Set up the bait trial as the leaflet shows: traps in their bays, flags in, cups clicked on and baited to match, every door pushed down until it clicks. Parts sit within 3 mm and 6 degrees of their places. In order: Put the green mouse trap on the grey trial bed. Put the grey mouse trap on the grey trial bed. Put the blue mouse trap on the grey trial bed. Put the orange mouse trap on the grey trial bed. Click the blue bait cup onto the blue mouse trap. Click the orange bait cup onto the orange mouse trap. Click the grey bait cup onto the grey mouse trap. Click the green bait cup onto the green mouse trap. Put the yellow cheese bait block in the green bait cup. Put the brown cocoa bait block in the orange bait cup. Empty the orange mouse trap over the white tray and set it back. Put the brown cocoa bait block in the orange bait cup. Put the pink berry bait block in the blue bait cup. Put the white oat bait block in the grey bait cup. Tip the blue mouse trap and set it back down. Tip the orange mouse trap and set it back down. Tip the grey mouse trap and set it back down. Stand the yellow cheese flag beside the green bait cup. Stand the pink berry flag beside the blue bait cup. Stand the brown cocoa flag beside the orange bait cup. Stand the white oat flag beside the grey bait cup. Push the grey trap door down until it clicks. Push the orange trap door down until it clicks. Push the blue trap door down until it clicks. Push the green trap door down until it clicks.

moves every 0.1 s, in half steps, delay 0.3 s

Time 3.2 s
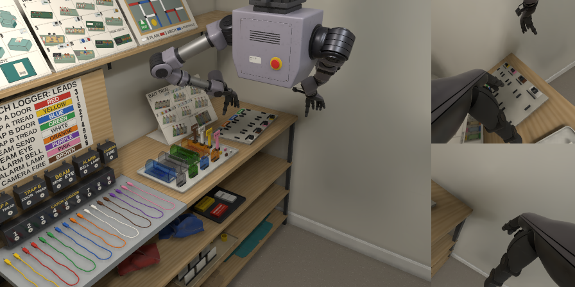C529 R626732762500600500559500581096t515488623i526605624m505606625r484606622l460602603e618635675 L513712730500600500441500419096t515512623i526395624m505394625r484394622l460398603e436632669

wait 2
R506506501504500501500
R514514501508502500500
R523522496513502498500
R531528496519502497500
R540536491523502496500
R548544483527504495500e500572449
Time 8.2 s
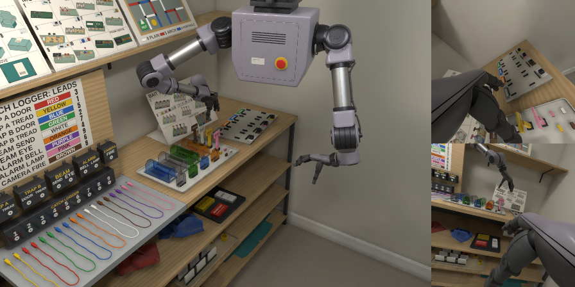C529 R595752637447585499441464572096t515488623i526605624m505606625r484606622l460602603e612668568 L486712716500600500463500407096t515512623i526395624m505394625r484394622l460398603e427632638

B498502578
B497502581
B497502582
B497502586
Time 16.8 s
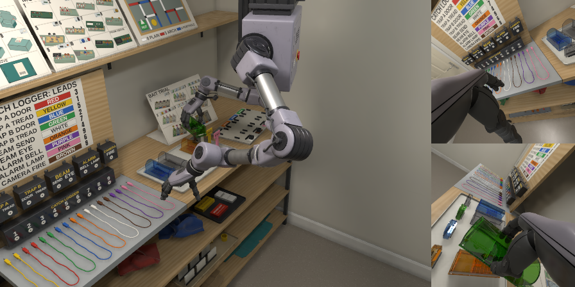C529 R467721705500600500414500449050t515513624i523578625m505577625r487576622l466575610e562679691 L463712543500600500596500472096t515512623i526395624m505394625r484394622l460398603e547632492

R546500558502538500500
R546500560502538500500
R546500560500540500500
R546502560500540500500
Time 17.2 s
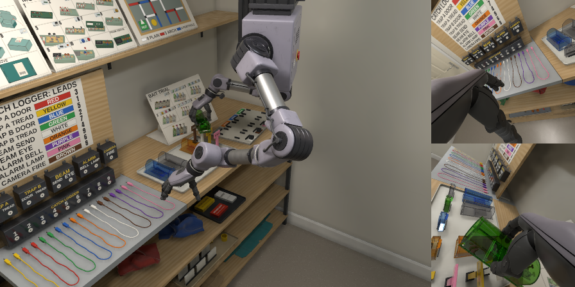C529 R476721716500600499404500473050t515513624i523578625m505577625r487576622l466575610e573675699 L463712543500600500596500472096t515512623i526395624m505394625r484394622l460398603e547632492

R548502560502540500500
R544500557502538500500
R544500557500540500500
R546500560500540500500
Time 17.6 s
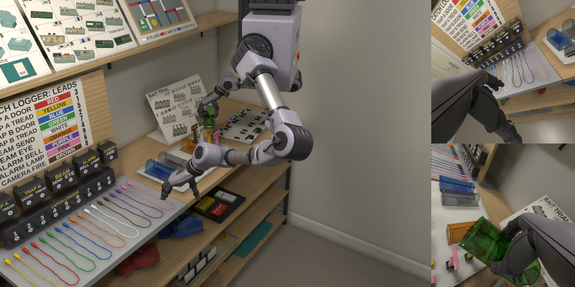C529 R485721728500600500400500501050t515513624i523578625m505577625r487576622l466575610e586666709 L463712543500600500596500472096t515512623i526395624m505394625r484394622l460398603e547632492

R546500558502540500500
R548500560502540500500
R546502560500540500500
R546502560500540500500
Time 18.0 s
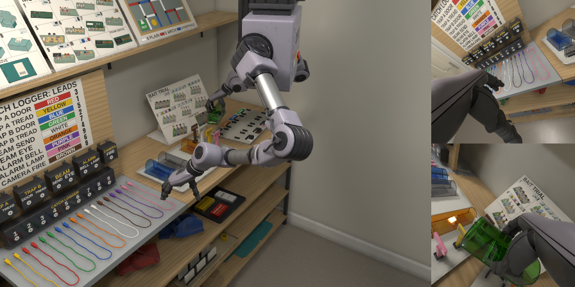C529 R494721740500600500404500528050t515513624i523578625m505577625r487576622l466575610e595657716 L463712543500600500596500472096t515512623i526395624m505394625r484394622l460398603e547632492

R546500560500542500500
R546500558500540498500
R544500559500540498500
R544500559502540500500
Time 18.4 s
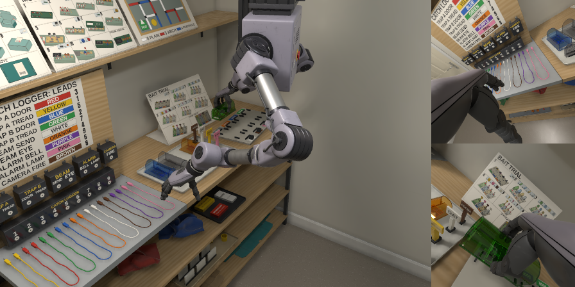C529 R504721753500600500416500555050t515513624i523578625m505577625r487576622l466575610e600646724 L463712543500600500596500472096t515512623i526395624m505394625r484394622l460398603e547632492

R546500560502540500500
R546500558500540500500
R544500557500538500500
R546500560500540500500
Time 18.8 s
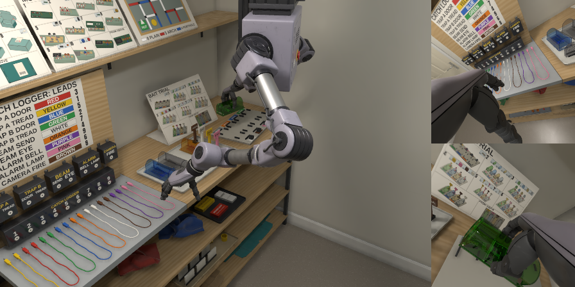C529 R515721767500600500438500578050t515513624i523578625m505577625r487576622l466575610e601634733 L463712543500600500596500472096t515512623i526395624m505394625r484394622l460398603e547632492

R546500558500540498500
R546500560500540498500
R546500560502540500500
R546498560502538500500
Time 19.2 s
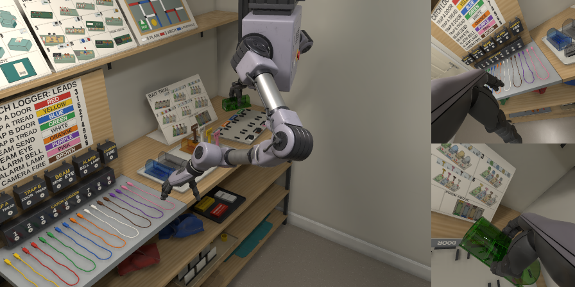C529 R523721777500600500459500591050t515513624i523578625m505577625r487576622l466575610e600628738 L463712543500600500596500472096t515512623i526395624m505394625r484394622l460398603e547632492

R548498560500540498500
R544498559500540498500
R544500557500540500500
R546500560500540500500t501517498m500496500r500498500l499500500
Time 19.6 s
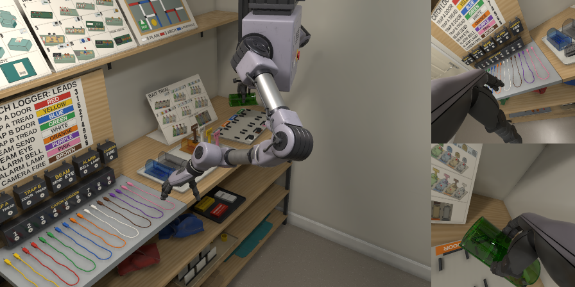C529 R533721789500600500486500599050t515513624i523578625m505577625r487576622l466575610e597622742 L463712543500600500596500472096t515512623i526395624m505394625r484394622l460398603e547632492

R546500560502540498500
R544506559502540498500
R546526558502538498500
R542550555500536500500
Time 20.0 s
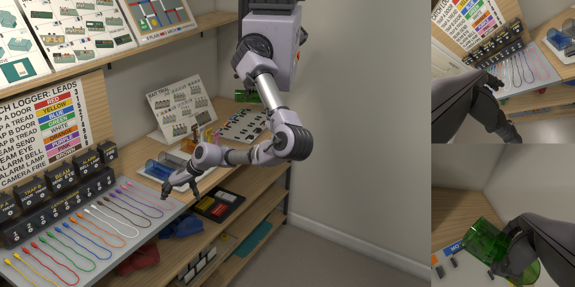C529 R542721802500600499515500599050t515513624i523578625m505577625r487577622l466575609e594621744 L463712543500600500596500472096t515512623i526395624m505394625r484394622l460398603e548632492

R531578539500528500500
R518590522502516500500
R507580507502508498500
R502558500
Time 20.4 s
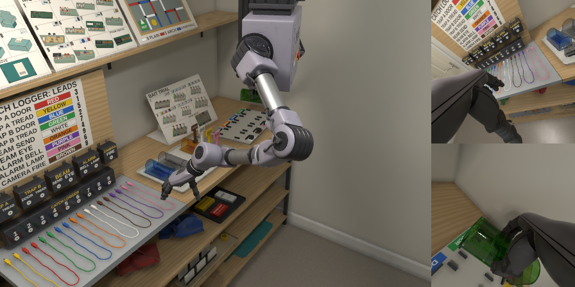C529 R551728814500600499541501591050t515513624i523578625m505577625r487577622l466575609e591636739 L463712543500600500596500472096t515512623i526395624m505394625r484394622l460398603e548632492

R498528500
R500512500
hold
hold
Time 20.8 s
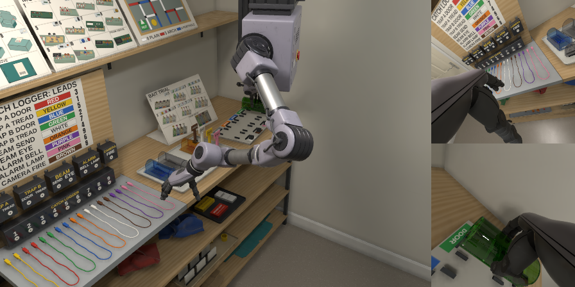C529 R553743815500600500546500589050t515513624i523578625m505577625r487577622l466575609e577655730 L463712543500600500596500472096t515512623i526395624m505394625r484394622l460398603e548632492

hold
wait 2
R502514502
R502526502500498502500
R500530500
